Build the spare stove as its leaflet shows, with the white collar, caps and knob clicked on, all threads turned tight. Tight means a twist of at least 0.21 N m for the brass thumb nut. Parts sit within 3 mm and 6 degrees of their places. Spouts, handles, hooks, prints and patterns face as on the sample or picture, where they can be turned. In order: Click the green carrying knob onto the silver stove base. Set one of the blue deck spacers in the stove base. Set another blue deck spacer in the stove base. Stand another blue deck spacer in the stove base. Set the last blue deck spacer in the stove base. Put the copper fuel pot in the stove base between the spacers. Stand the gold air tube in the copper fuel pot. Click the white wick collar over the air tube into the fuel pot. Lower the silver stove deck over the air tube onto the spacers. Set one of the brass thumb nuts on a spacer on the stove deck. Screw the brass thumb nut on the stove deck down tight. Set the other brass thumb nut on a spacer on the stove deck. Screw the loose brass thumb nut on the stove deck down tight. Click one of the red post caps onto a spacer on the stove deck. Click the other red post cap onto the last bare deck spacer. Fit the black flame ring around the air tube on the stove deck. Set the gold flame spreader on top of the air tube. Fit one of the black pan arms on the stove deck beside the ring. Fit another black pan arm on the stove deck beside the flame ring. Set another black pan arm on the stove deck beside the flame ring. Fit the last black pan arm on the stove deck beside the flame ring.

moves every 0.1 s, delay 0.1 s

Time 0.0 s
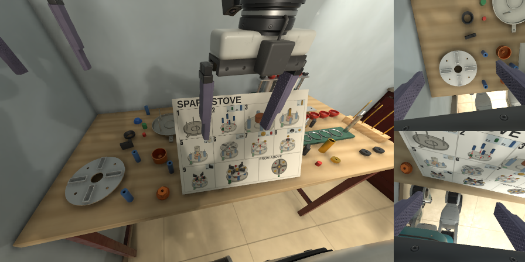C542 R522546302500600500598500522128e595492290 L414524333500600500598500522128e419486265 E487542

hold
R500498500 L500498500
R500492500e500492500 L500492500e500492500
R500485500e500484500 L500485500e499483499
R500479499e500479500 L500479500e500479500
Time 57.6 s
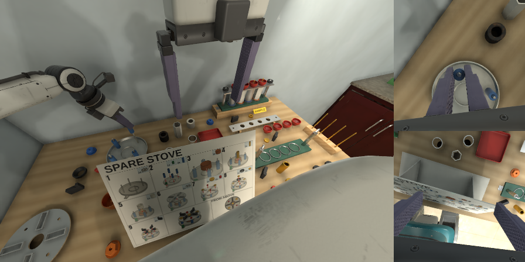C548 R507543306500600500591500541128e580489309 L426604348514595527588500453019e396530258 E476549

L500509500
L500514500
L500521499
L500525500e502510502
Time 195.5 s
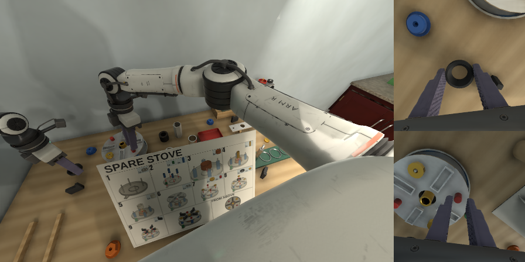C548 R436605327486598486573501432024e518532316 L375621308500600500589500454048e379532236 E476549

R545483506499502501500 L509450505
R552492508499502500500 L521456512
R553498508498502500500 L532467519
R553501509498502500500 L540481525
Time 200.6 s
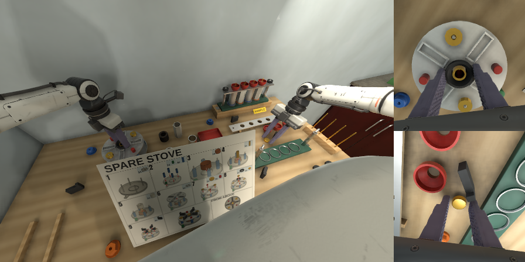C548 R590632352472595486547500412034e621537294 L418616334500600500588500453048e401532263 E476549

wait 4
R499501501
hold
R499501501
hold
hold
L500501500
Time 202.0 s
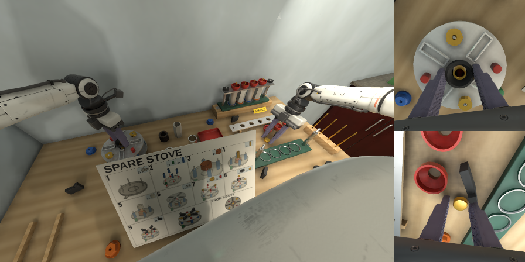C548 R590632351472595486547500412034e621537294 L418613334499600501588501453048e401529262 E476549

Le501497501
hold
L501499500
hold
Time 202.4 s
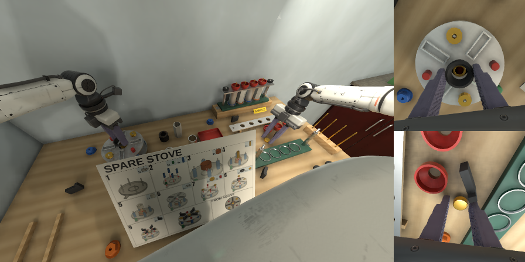C549 R590632351472595486547500412034e621536294 L418611334499600500588501453048e401528262 E476549

L500502500500500499500
L500505500
L500506500
L500505500
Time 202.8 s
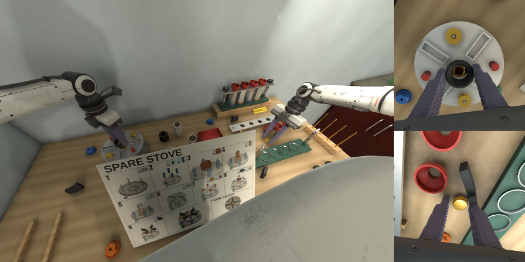C548 R590632351472595486547500412034e621536294 L418613334500600500588500453048e401529262 E476549

L500504500
hold
L500500500
hold
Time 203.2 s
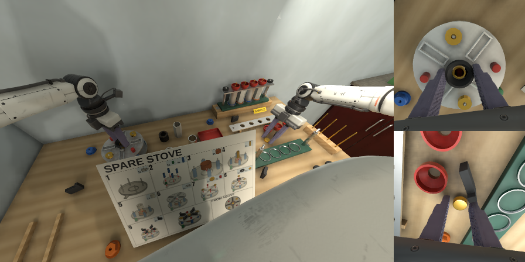C548 R590632351472595486547500412034e621536294 L418614334500600500588500453048e401530262 E476549

L500500500
L500503500
L500507500
L500508500
L500507500
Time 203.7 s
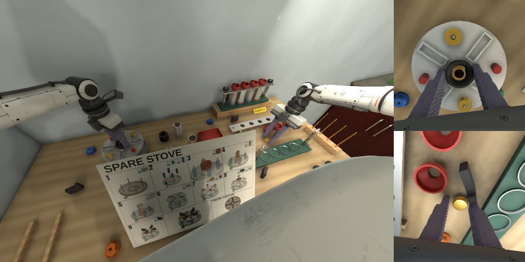C548 R590632352472595486547500412034e621536294 L418616334500600500588500453048e401531263 E476549

L500507500499499500500
hold
hold
hold
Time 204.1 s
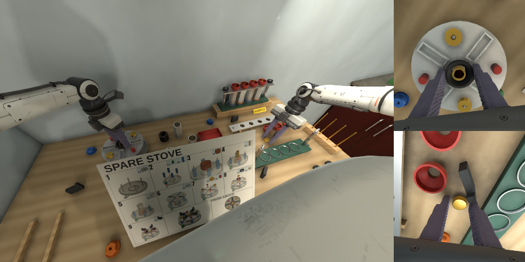C548 R590632352472595486547500412034e620536294 L418616334500600500589500454048e401531263 E476549

L500501500
L500494500
L500488500
L500485500
L500491499
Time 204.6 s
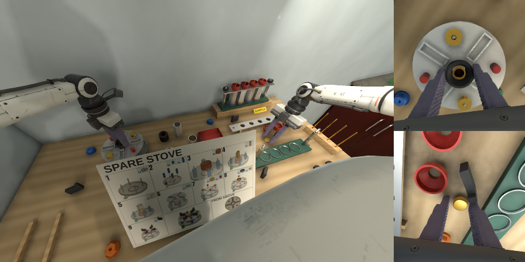C548 R590632351472595486547500412034e621536294 L418612334500600500589500454048e401529263 E476549

hold
hold
hold
L500503501
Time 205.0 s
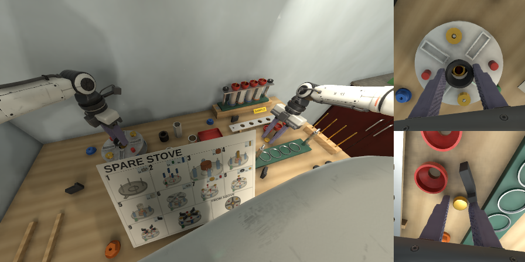C548 R590632351472595486547500412034e621536294 L418611334500600500589499454048e401529262 E476549

L499506501501501500500
L499507500
L499506500
L500503500
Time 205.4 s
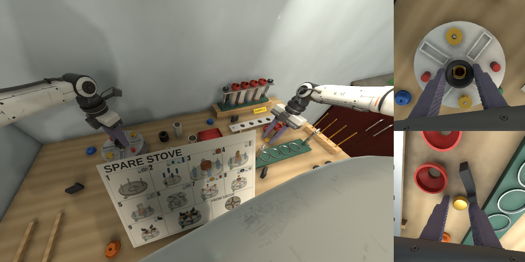C548 R590632352472595486547500412034e621536294 L418614334501600500588500453048e401530262 E476549

L500500500500500501500
hold
hold
L500504500
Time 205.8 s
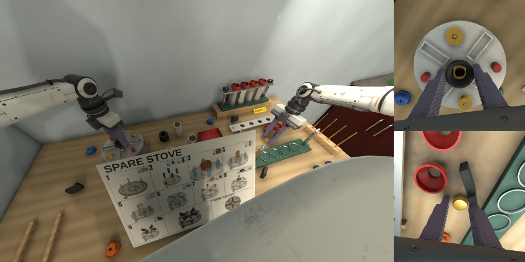C548 R590632351472595486547500412034e621536294 L418614334500600500588501453048e401530262 E476549

L500507500
L500508500
L500507500e502501502
L501506500
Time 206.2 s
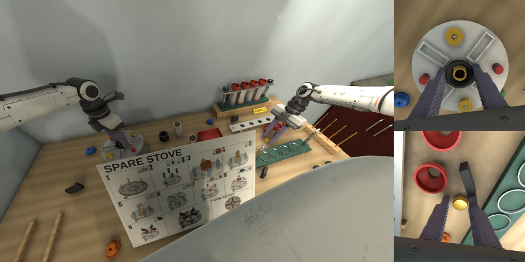C548 R590632351472595486547500412034e621536294 L418617334500600500588500453048e401531263 E476549

hold
hold
R500500500500500500465 L500501500500500500511
hold
hold
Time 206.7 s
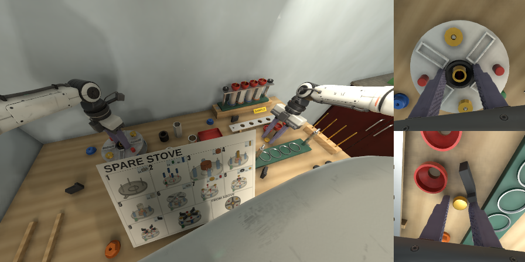C548 R590631351472595486547500412024e621536294 L418618334500600500588500453057e402531263 E476549

hold
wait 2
R500497500 L500497500
R500490500 L500491500
R500478500 L497480498500501500500
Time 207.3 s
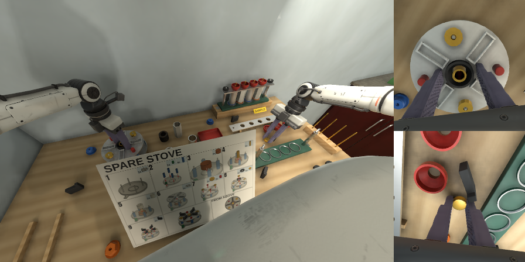C549 R590630351473595485547500412023e621536293 L418617334500600500588500453059e401531263 E476549

R500465500 L494469493501502500500
R498455499 L487466484501506499500
R494449499499501500500 L477471473501510499500e470480469
R483452498499502500500 L470481465502513498469e466484463
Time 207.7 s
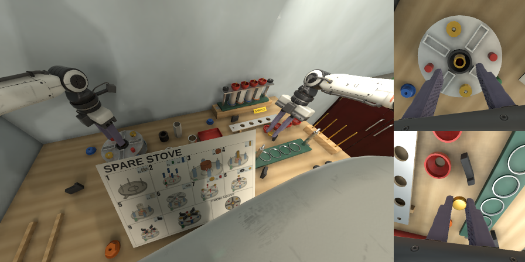C548 R589614351472595486546500411023e624533289 L413604329500600502585501447059e392523254 E476549

R468461497500504500500 L468492461502514498500
R456474495500505500500 L467499460501515498500
R449488495500506500500 L467500460501515498500
R446497495499506500500 L467501461501515498500
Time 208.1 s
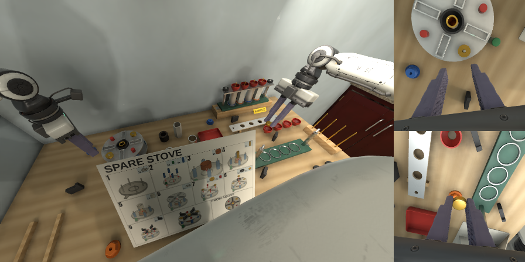C548 R574599350472595488540500409023e623532290 L399601312504600504571501430028e378522234 E476549

R445499494499506501500 L468505461501515498500e482505456
R444499494500507501500 L471514464501513498500e487506463
R445500495500507501500e484494519 L476525470500510498500
R446501495500506501500e481492522 L483532479500507499500
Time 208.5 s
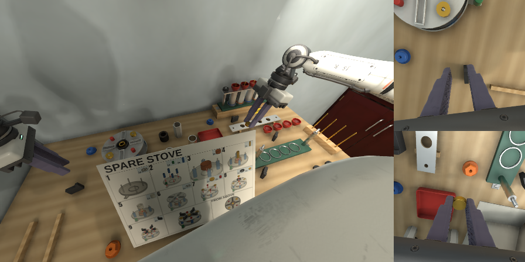C548 R549599347471595490531499405023e617531299 L386605295508600506555500416028e372526217 E476549

R445500495500506501500e480494522 L490533489500505500500
R446500495500507501500 L496527496
R446500495500507501500 L499518499
R446500494500506500500 L500509500
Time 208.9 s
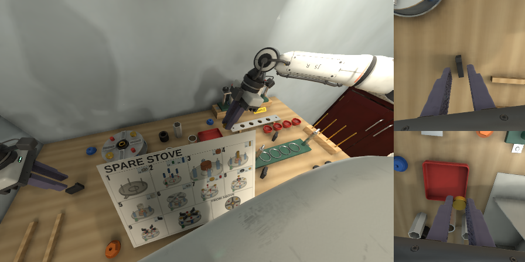C548 R525599345470595493522499402023e606529310 L382618291509599505550500413028e371530215 E476549

R445499494501506500500 L500503500
R445499495501507501500e463494522
R446499494500507501500e460493520
R446499495500507501500e457494518 L500500500
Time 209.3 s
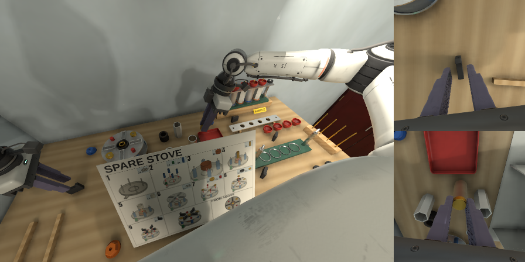C548 R501599342470595496512500401023e589526320 L382620291509600505550500413028e371531215 E476549

R446500495500507501500
R446500495500506500500
R446500495501506500500
R445499495501506501500
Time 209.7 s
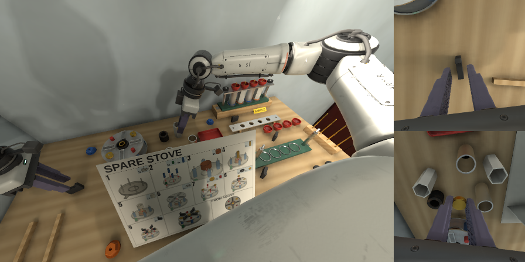C548 R476599340470595499502499400023e567525326 L382619291508600505550500413028e371530215 E476549

R445499494500507501500
R446499494500507501500
R446500495501506501500e448497494
R446500495501506500500e447498489
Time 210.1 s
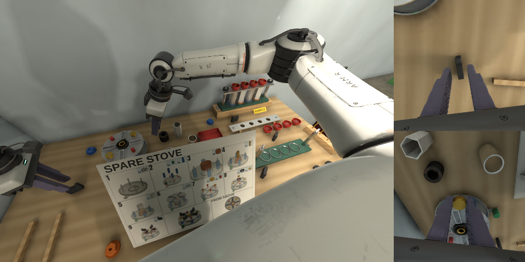C548 R452599337469595502492499400023e543525325 L382619291508600505550500413028e371530215 E476549

R446500495501507500500
R448503495501507501500
R451508496501506501500
R460515497500504501500
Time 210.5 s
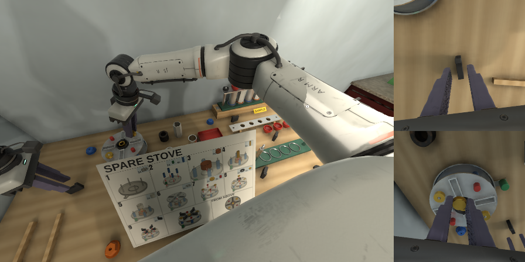C548 R428600335470595505482500402023e519527317 L382619291509600505550500413028e371530215 E476549

R472523498500503501500
R484523501501502501500
R494517501
R499510501
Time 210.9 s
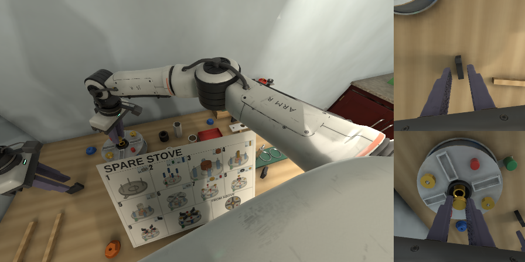C548 R417608333470595507478500402023e510534311 L382619291509600505550500413028e371530215 E476549

hold
hold
hold
hold
hold
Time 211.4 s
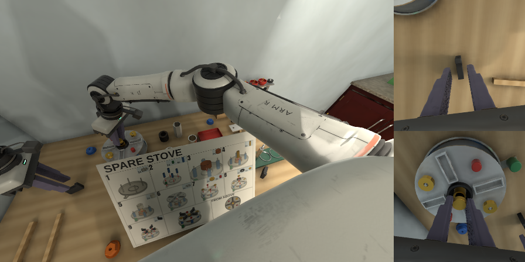C548 R417610334470595507478500402023e510535311 L382619291509599505550500413028e371530215 E476549

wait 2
L500507500
L500514501500500499500
R501503500 L500519501
R502507500500501500500 L500520501
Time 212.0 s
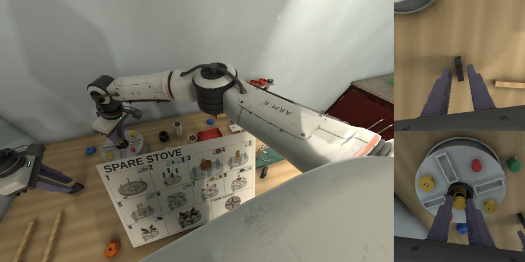C548 R418611334470595507478500402023e510535311 L382624291510599505550500413028e371532217 E476549

R501509500 L500518500
R500507499 L500513499
R500504499 L500506500
L500502500
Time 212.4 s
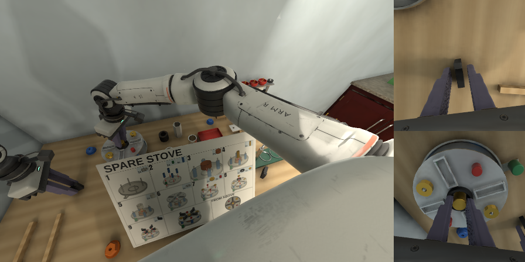C548 R418614334470595507477500403023e510536311 L382630291510599505550500413028e372535218 E476549

hold
hold
R500501500500500500512 L500500500500500500472
hold
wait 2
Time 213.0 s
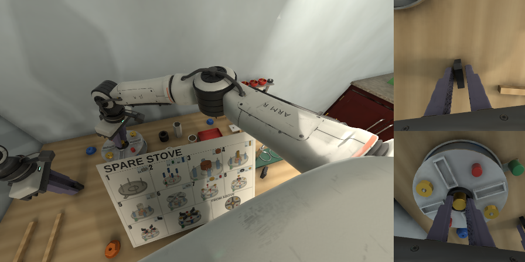C548 R418614334470595507477500403035e510536311 L382630291510599505550500413011e372535218 E476549

hold
hold
R500498500 L500499500
R500493500 L500493500
R502486501 L499484500e499491498
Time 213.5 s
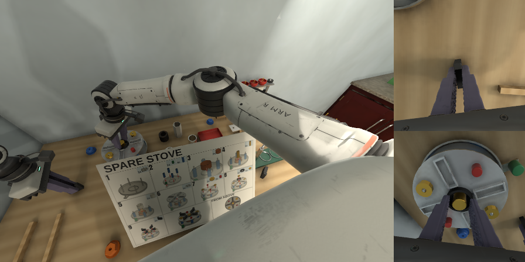C548 R418613334470595507477500403035e510536311 L382629291509599505550500413011e372534217 E476549

R510476504500502499500 L500471500
R520469508500504499527 L501459500
R534475513499506499500 L502450502500498500500
R544485518499507499500 L504448506499496500500
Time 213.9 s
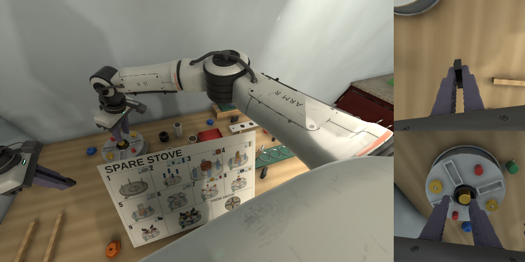C548 R427602337471595509472500404035e519528317 L382613291509599506551500414011e371529214 E476549

R550494521499508499500 L508456514498490499500e504482511
R551499521499509499500 L512468521498485498500
R551501521499509499500 L514483525499483497500
R551500521499509498500 L516494527499482497500
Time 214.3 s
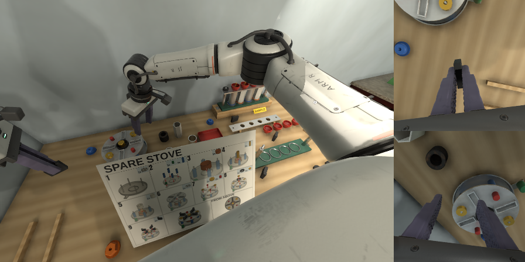C549 R449600346473596512459500409062e540524324 L387598299511599505567497426011e373523221 E476549

R551501520499509498500 L515500527499482498500
R551501521499509498500 L515500527500482498500
R551500521499509498500e538495501 L515500527500482497500
R551500520500509499500e537494499 L515500526500482497500
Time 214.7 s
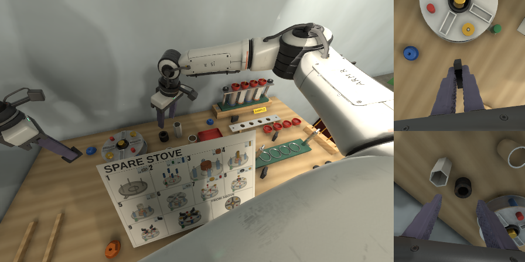C548 R472601356477596514447500415062e558522326 L394598311513599507585493447011e377523232 E476549

R551500520500510499500 L515500526500482497500
R551500521499510499500 L515500527500482497500
R551501521499509498500 L515500527501481498500e512498520
R551501520499509498500 L515500527501481498500e513496519
